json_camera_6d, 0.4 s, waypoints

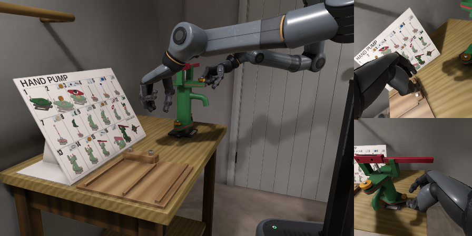R 138 -138 1110, -32 89 -33, -86 -14 48, 10, tips 17 28 123, 25 65 125, 6 44 75, -13 40 67. L -56 -34 789, 2 95 30, 92 10 -39, 28, tips 17 -23 124, 25 -67 125, 6 -67 125, -13 -41 67. Base. Camera 326, 1 -97 -26
{"right": {"position": [0.138, -0.138, 1.110], "rotation": [-0.383, -0.441, -0.812, -0.865, -0.137, 0.483], "gripper": 0.010, "thumb": [0.017, 0.028, 0.123], "index": [0.025, 0.065, 0.125], "middle": [0.006, 0.044, 0.075], "ring": [-0.013, 0.040, 0.067]}, "left": {"position": [-0.056, -0.034, 0.789], "rotation": [0.401, -0.284, 0.871, 0.916, 0.105, -0.387], "gripper": 0.028, "thumb": [0.017, -0.023, 0.124], "index": [0.025, -0.067, 0.125], "middle": [0.006, -0.067, 0.125], "ring": [-0.013, -0.041, 0.067]}, "base": [0.000, 0.000, 0.000]}

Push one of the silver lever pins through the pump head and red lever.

{"right": {"position": [0.134, -0.136, 1.111], "rotation": [-0.379, -0.451, -0.808, -0.865, -0.137, 0.482], "gripper": 0.011, "thumb": [0.017, 0.027, 0.123], "index": [0.025, 0.065, 0.125], "middle": [0.006, 0.043, 0.074], "ring": [-0.013, 0.040, 0.067]}, "left": {"position": [-0.076, 0.068, 0.760], "rotation": [0.504, -0.212, 0.837, 0.864, 0.136, -0.485], "gripper": 0.024, "thumb": [0.017, -0.026, 0.124], "index": [0.025, -0.067, 0.125], "middle": [0.006, -0.067, 0.125], "ring": [-0.013, -0.040, 0.067]}, "base": [0.000, 0.000, 0.000]}
